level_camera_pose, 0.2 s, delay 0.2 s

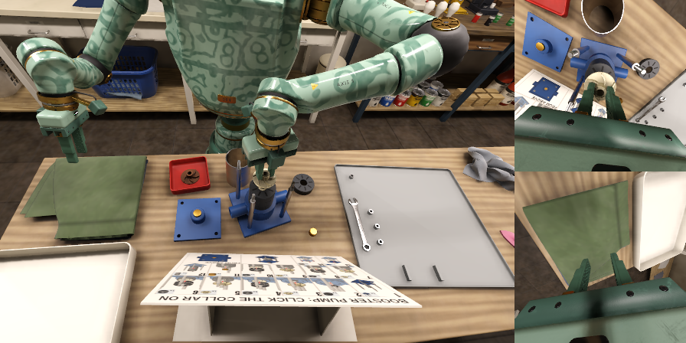R -413 489 387, -7 94 -33, 11 -33 -94, 38. L 57 471 341, 0 100 1, 93 -1 36, 21. Base. Camera 660, 6 81 59, 100 -8 0
R397622347493594467511467406038 L514618335500600501593499536021 B500500500

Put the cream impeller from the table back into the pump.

L514625335500600501593499536000
